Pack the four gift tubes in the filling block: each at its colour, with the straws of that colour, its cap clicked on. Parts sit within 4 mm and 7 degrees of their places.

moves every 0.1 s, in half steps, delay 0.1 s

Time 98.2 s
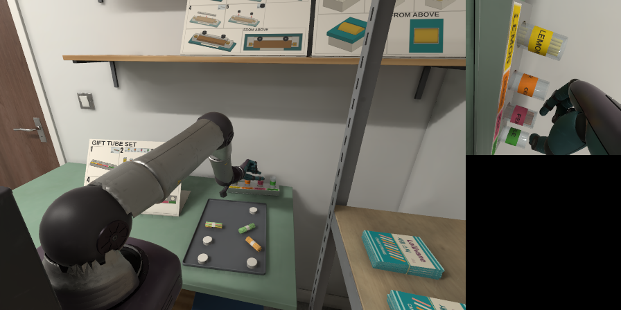C523 R531628496591536522480491598018t515524625i515570626m506543574r490540566l479539560e487543399

R493444461500510504500
R482456417498526508500
R474482377497542512500e497434482
R468506355495556516500e497452486
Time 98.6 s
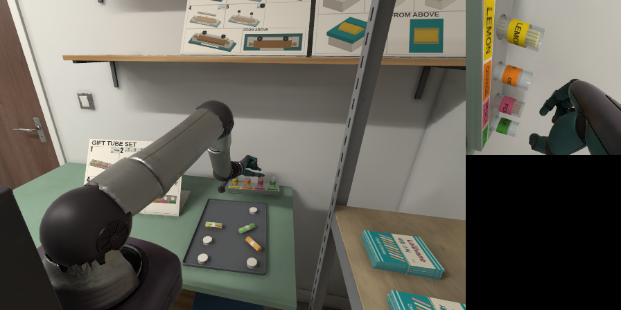C523 R529621485591539511492490599018t515524625i515570626m506543574r490540566l479539560e487531396

R470522349495564520500e499470490
R469530346494570522500e500482493
R472532345495572523500e507490492
R470534344497574524500e515498490
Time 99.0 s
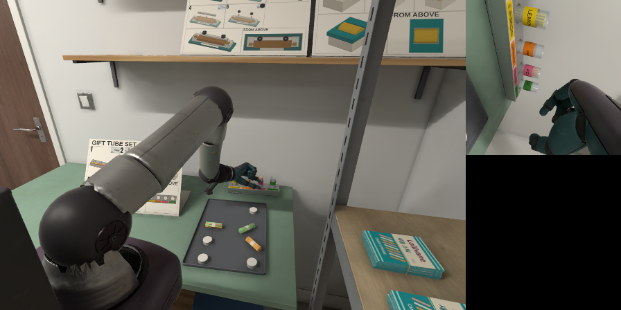C523 R524625462585549482525493597018t515524625i515570626m506543574r490540566l479539560e488526394

R473532344500572523500
R473532344500570523500
R475532347499564521500
R475532356500556519500
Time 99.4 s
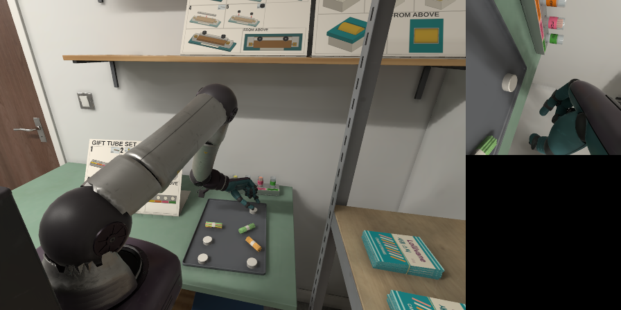C523 R519631435564559451561499579018t515524625i515570626m506543574r490540566l479539560e492525390

R478534377501544514500e534506478
R482534405501532510500e531512484
R489530437501520505500
R495518466
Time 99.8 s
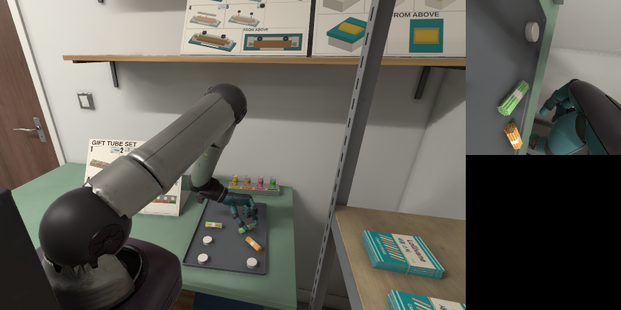C523 R515637414545564438579504561018t515524625i515570626m506543574r490540566l479539560e497526387

hold
hold
hold
hold
R500512500
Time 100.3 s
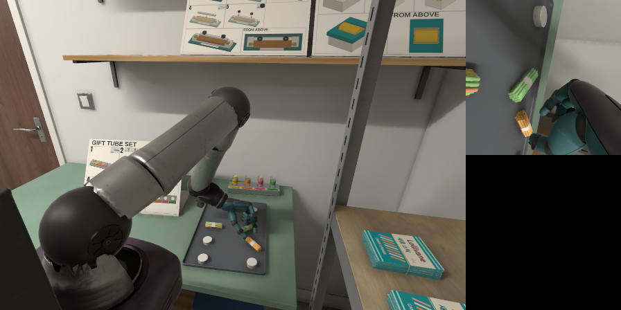C523 R514638412543564437580505560018t515524625i515570626m506543574r490540566l479539560e497526387

R500524500497500501500
R498534499
R498534499
R499528497
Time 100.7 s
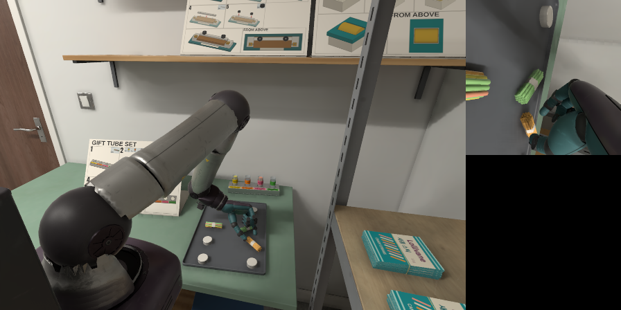C523 R514642412543564436580506560018t515524625i515570626m506543574r490540566l479539560e497530389

R499522497
R501512498
hold
hold
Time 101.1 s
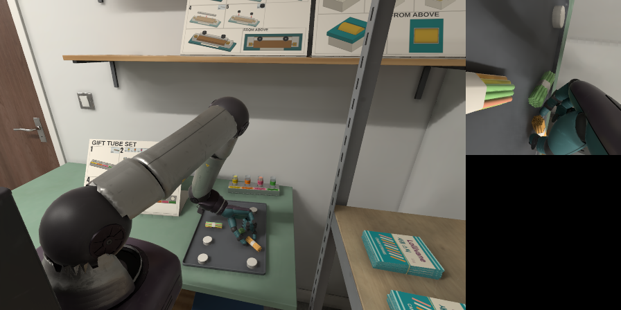C523 R514646412543564436580505560018t515524625i515569625m506543574r490540566l479539560e497533390

Ri500501500
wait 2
Rt500506500i500495500
hold
Rt500506500i500495500
R499500497t500505500i501494500
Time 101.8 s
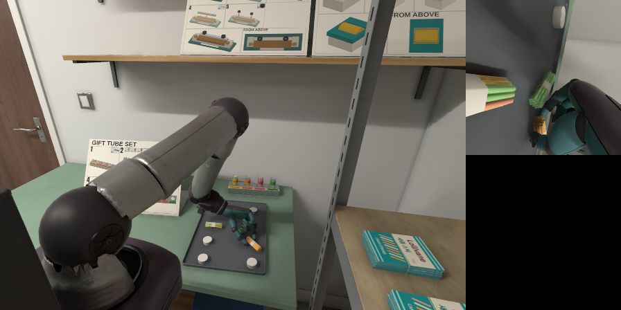C523 R514646413543564436580505560011t515529625i515567626m506543574r490540566l479539560e497533390

Rt500505500i501494500
Rt500505500i501493500
Rt500503499i500495499
Rt500506498i501492497m500500497r500500497l500500498
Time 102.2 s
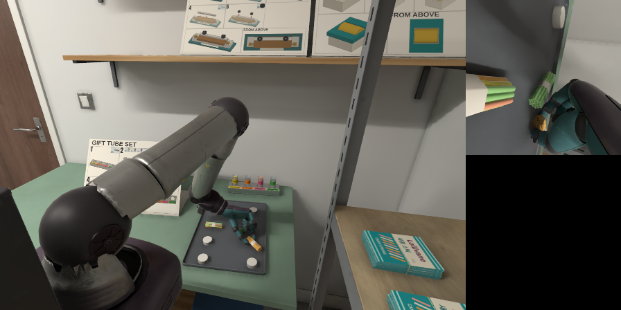C523 R514646413543564436580505560007t515532625i515564627m506543574r490540566l479539560e497533390

hold
Rt500509498i501491498m500500497r500500497l500500497
Rt500507498i501494499m500500497r500500497
Rm500500497l500501498
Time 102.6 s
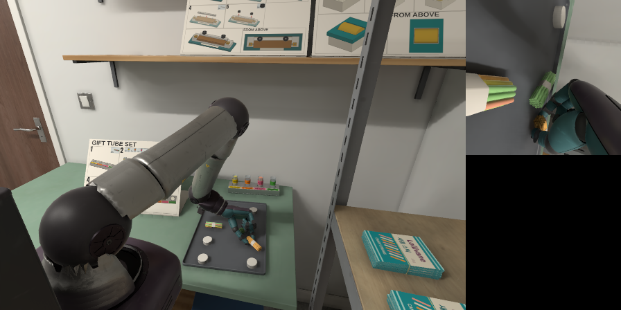C523 R514646412543564436580505560006t515532625i515562626m506544570r490540562l479539557e497533390

Rr500501498
Rl500501499
R501496498502500501500t501508498i501493498m500500499
R504470505507500504500m500500498r499501499l500500499
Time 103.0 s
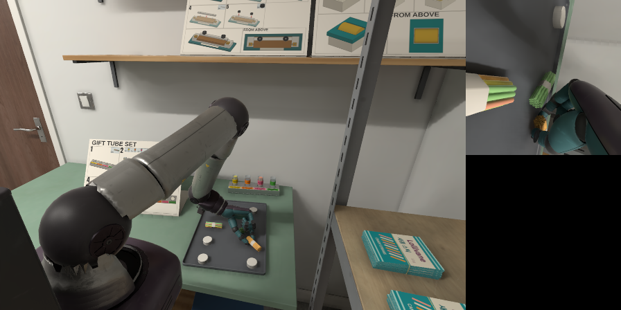C523 R514646412543564436580506560006t515532625i515562626m506544568r490541561l478540555e497533390

R510444515514498508500
R521428536529492518500t500507499i501494499
R531432554543488526500m500500501
R538442565554486530500e549428411
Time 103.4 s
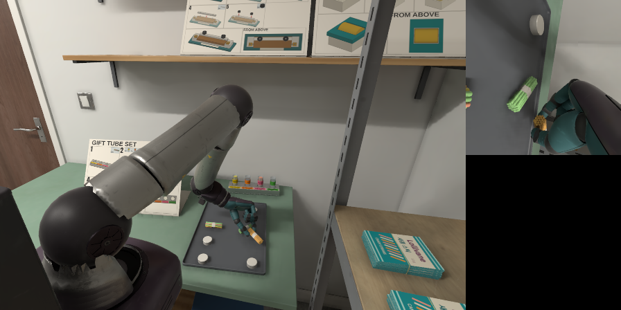C523 R518636420538578451577503564006t516532625i516562626m506544567r490541560l478540554e500521382

R540450569559488533500t500507498e554446406
R540458569561488534500
R540462566561490534500
R540466566561492534500
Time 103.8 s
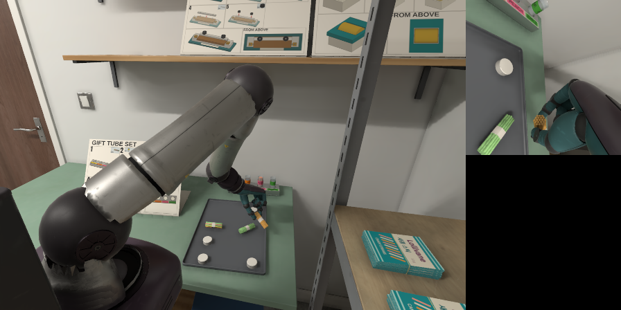C523 R523630431525594479573496568006t516533625i516562626m506544568r490541560l478540554e509513367

R540466569560492536500t500507498i501492498l501500500
R538466572560494536500t500508498m500500499e561530418
R535466577559494538500e565550423
R529462588559496542500r500500499l500500499e563566435
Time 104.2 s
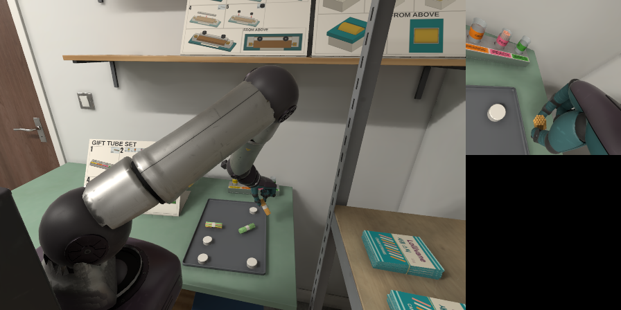C523 R529625445505599513572487568005t515533625i516562626m506544567r490541560l479540554e518516354

R521460601555494545500m500500499e553574455
R504454621548492548500
R488452633540490545500
R475454627527488537500
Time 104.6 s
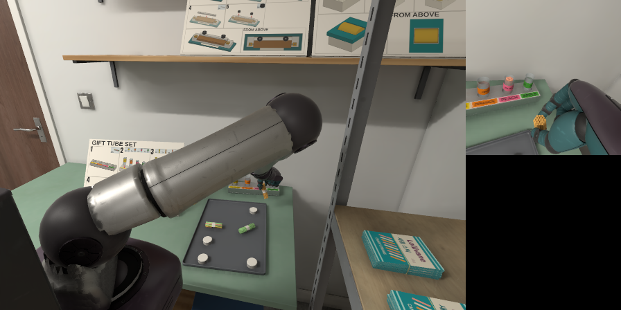C523 R529616468476588541573488568005t515532625i516562626m506544566r490541559l478540554e523525351

R468464611515488530500
R468464600510488522500
R468462604506490520500e372460642
R466466615503488518500e372498638
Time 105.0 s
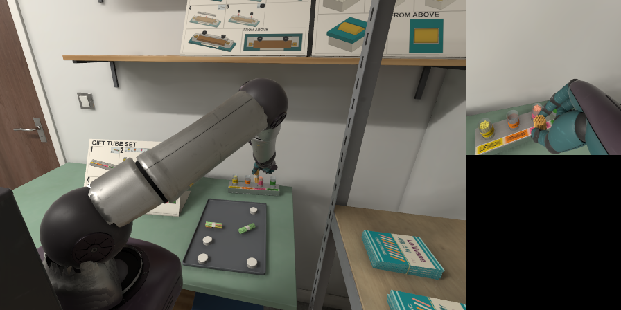C523 R524612483462582544569494572005t515532625i516562626m506544566r490541559l478540554e508518372

R463488604499488513500t500506498i500494498
R470518573497490510500i501494498m500500501r500500501l501500501
R483530536
R494522513
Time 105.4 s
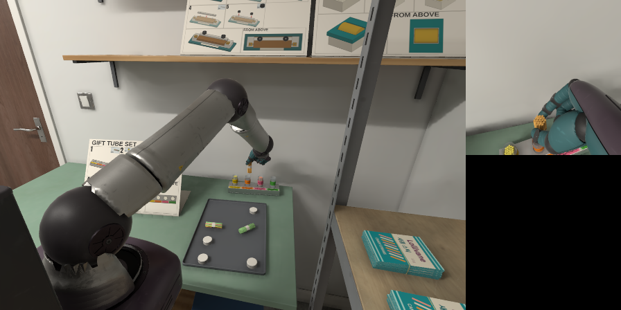C523 R519613498453579540565500576006t515532625i516562626m506544567r490541560l479540554e495524388

hold
hold
R499500497
hold
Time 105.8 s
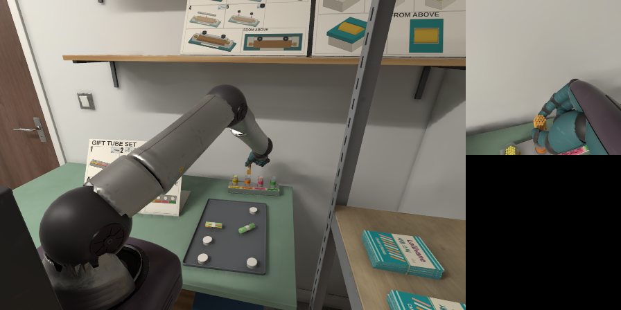C523 R519614498454579540565500576006t515532625i516562626m506544567r490541560l479540554e495525388

R499502497
R496506495504500500500
R493510496506498501500
R494514494
R497512498
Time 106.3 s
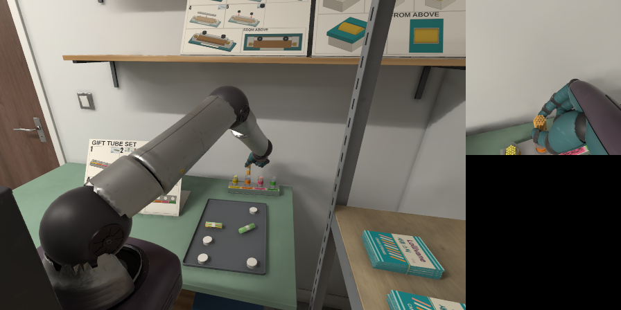C523 R518615498453578541565499576006t515532625i516562626m506544567r490541560l479540554e498527387

R499512497
R498510499
R498508496
R498506496
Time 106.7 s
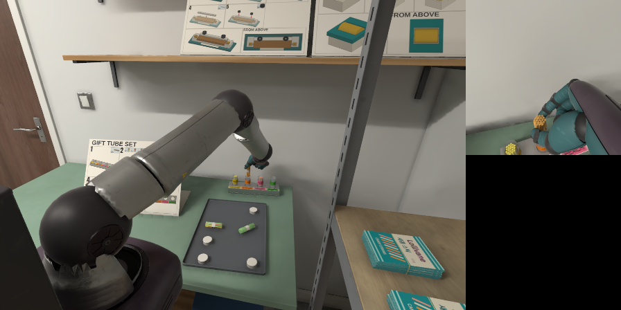C523 R518618498453578542565498576006t515532625i516562626m506544567r490541560l479540554e499528387

hold
hold
hold
Rt501507499m500500501
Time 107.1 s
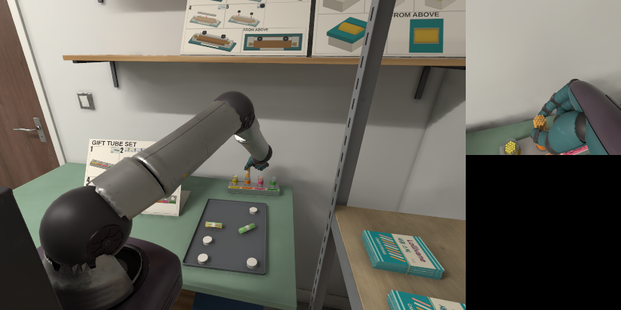C523 R518618498453578542564498576006t515532625i516562626m506544567r490541560l479540554e499529387

hold
hold
R498496499
hold
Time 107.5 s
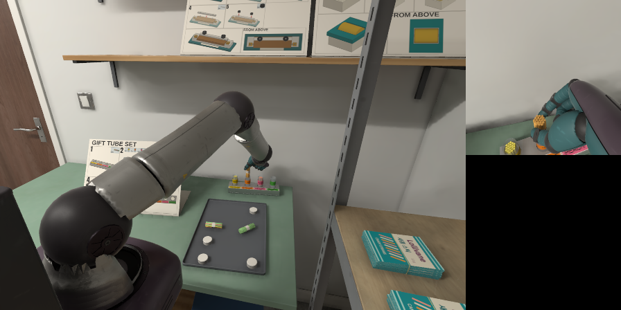C523 R518618498453578542565498576006t516532625i516562626m506544568r490541560l479540554e499529387

hold
hold
R499512497
R499526497
R499540497
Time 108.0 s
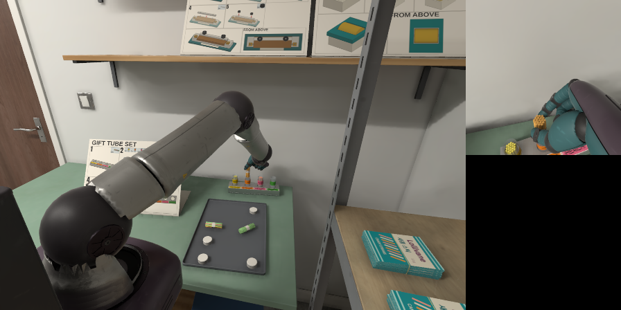C523 R518620498453578542564498576006t516532625i516562626m506544568r490541560l479540554e500530387

R499544497
R499540497
R499534497
R498520499
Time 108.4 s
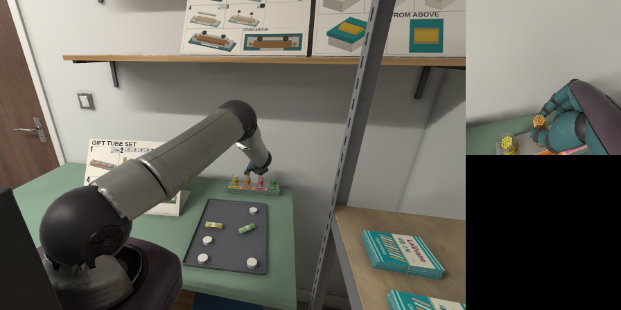C523 R518627498453578542564498576006t516532625i516562626m506544568r490541560l479540554e502536387

hold
hold
R499498497
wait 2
Rt500504499i500497499
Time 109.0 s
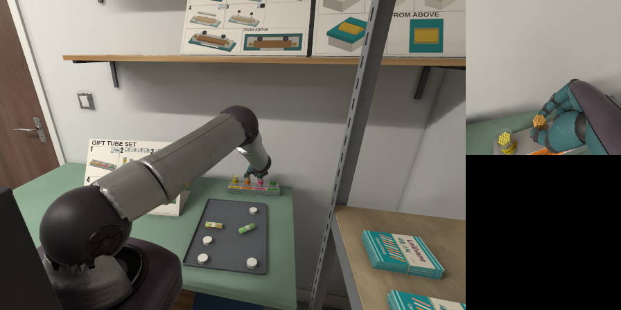C523 R518628498453578542564498576006t516532625i516562626m506544568r490541560l479540554e502537387

Rt500501500i500499500
Rt500498500i500502500
Rt500496500i500504500
Rt500490499i500509499m500500501r500500502l500500501
